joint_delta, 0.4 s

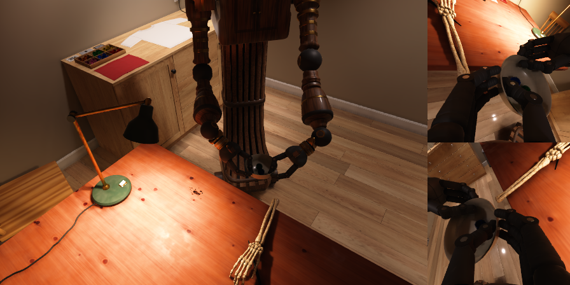R joints 9 3 72 -125 48 -136, 633 -125 87, 60 58 -56, 49 -81 -33, 0, tips 0 -9 144, 23 2 144, 0 6 146, -23 3 145. L joints 37 -6 26 64 -60 10, 656 -27 85, 22 -84 -50, -82 -44 36, 2, tips 0 11 145, 23 -5 146, 0 -8 146, -23 -4 145. Torso joints 884. Camera 1412 -306 955, -75 5 -66, 12 99 -6

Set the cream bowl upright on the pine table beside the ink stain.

R502498499497501502500t500521488i500494497m500484492r500489494 L496501507500498503511t500505499i500491501m500494500r500491501
